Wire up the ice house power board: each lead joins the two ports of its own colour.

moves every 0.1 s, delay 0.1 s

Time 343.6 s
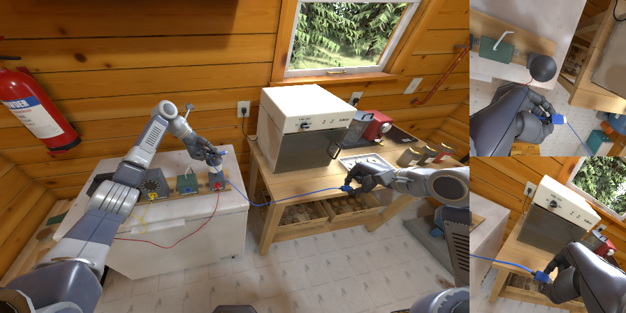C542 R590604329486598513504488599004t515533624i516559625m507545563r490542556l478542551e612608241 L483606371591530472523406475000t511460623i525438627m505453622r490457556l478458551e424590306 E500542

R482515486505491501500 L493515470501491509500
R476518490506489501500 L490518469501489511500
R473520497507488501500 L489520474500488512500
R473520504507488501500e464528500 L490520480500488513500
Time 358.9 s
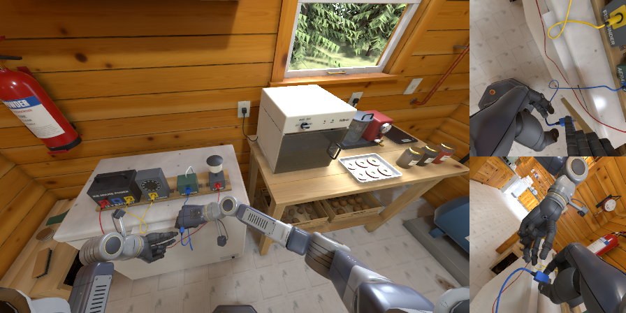C542 R448659323451586512414454480005t515532624i516559625m507545563r490543556l478542551e562621287 L442659313577545546548412505027t515474624i524433626m506432626r490460566l478461559e429630215 E500542

R502499499 L501499498
hold
R501499499
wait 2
B501503499
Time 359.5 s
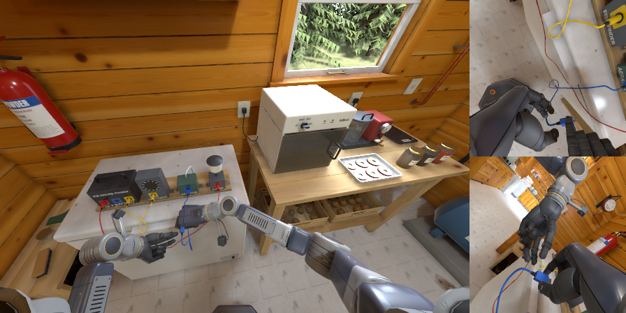C542 R449659324451586512414454480005t515533624i516559625m507545563r490543556l478542551e562621287 L442659313577545546548412505027t515474624i524433626m506432626r490460566l478461559e429630215 E500542

B504512497
B508525494
B513537491
B516546489
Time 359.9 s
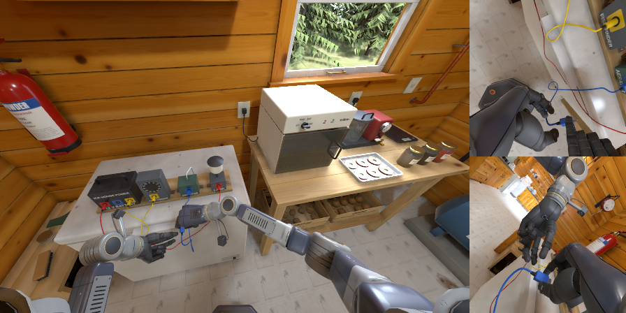C542 R448659324450586512414453480005t516532624i516559625m507545563r490543556l478542551e559621288 L441658314576545546549413505027t515474624i524433626m506432626r490460566l478461559e426630216 E500542

B518552488
B519555487
B519555487
B518551488
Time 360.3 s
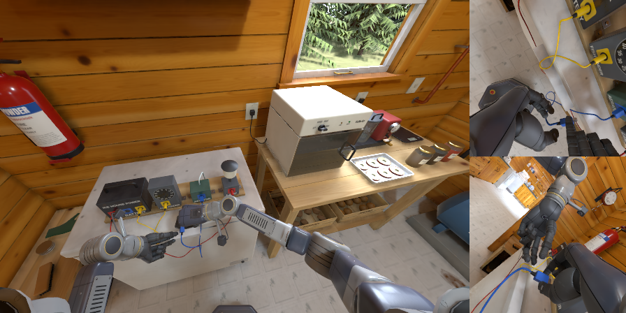C542 R449659324451587512413454480005t515533624i516559625m507545563r490543556l478542551e563621287 L442659313577545546548412505027t515474624i524433626m506432626r490460566l478461559e429630215 E500542

B515544489
B512534491
B508523494
B504510498
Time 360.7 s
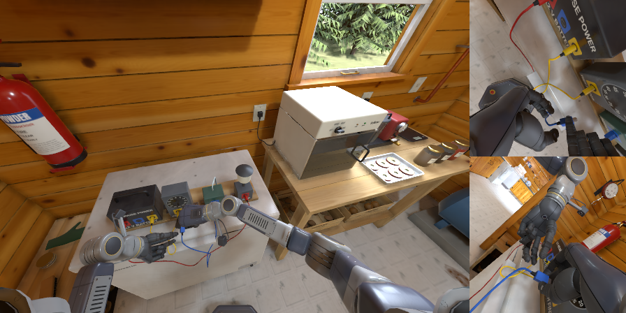C542 R450660323452587512413454480005t515532624i516559625m507545563r490543556l478542551e564621286 L443659313577544546548412505027t515474624i524433626m506432626r490460566l478461559e430629214 E500542

hold
hold
hold
hold
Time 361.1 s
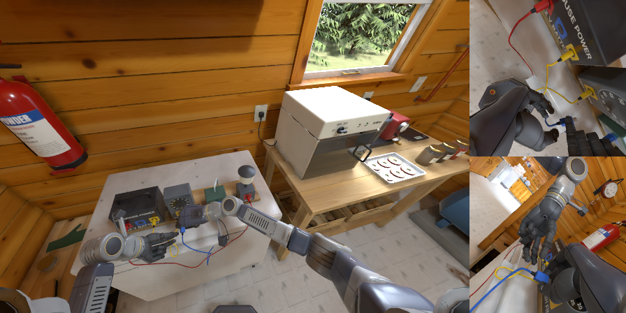C542 R449659323451586512414454480005t515532624i516559625m507545563r490543556l478542551e562622287 L442658313577545546548413505027t515474624i524433626m506432626r490460566l478461559e428629215 E500542

hold
hold
hold
hold
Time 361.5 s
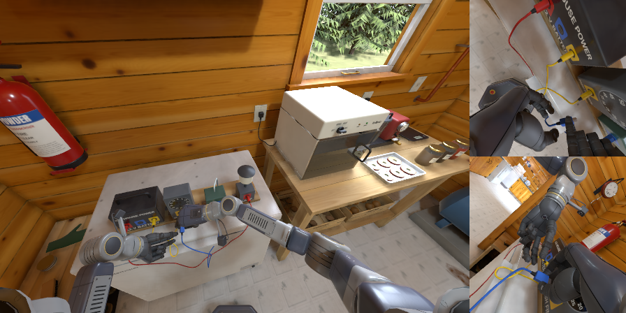C542 R449659324451587512413454480005t515532624i516559625m507545563r490543556l478542551e562621287 L442659313577545546548412505027t515474624i524433626m506432626r490460566l478461559e429630215 E500542

hold
hold
hold
hold
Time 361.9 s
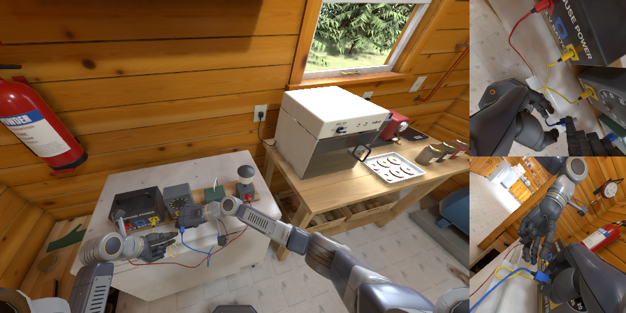C542 R449659324451586512414454480005t515532624i516559625m507545563r490543556l478542551e562621287 L442659313577545546548413505027t515474624i524433626m506432626r490460566l478461559e429630215 E500542

hold
hold
hold
hold
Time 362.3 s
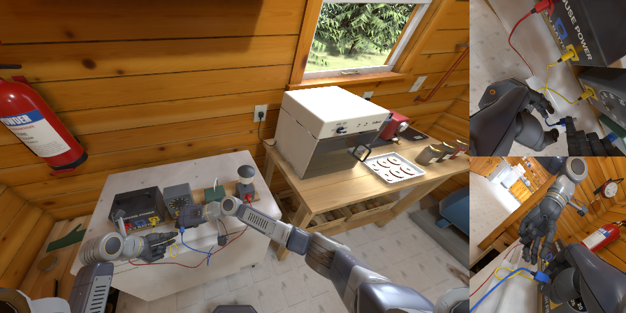C542 R449659324451586512414454480005t515532624i516559625m507545563r490543556l478542551e562621287 L442659313577545546548412505027t515474624i524433626m506432626r490460566l478461559e429630215 E500542

L505503504504499500500
L509505508506498500500
L509505508504498500500
L509504508
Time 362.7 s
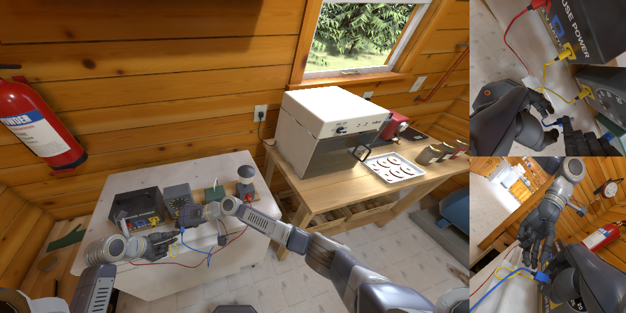C542 R449659324451586512414454480005t515532624i516559625m507545563r490543556l478542551e562621287 L444660315576542549548412501027t515474624i524433626m506432626r490460566l478461559e429629214 E500542

L508503507
L507502505
L504501503
hold
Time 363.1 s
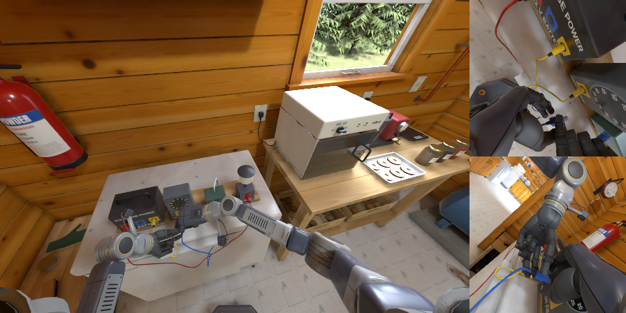C542 R449659324451586512414454480005t515532624i516559625m507545563r490543556l478542551e562621287 L447661319576542550548412501027t515474624i524433626m506432626r490460566l478461559e430630216 E500542

hold
Lt500499500
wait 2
Lt500495500i499506500m500506500
hold
Lt500495500i500506500m500506500
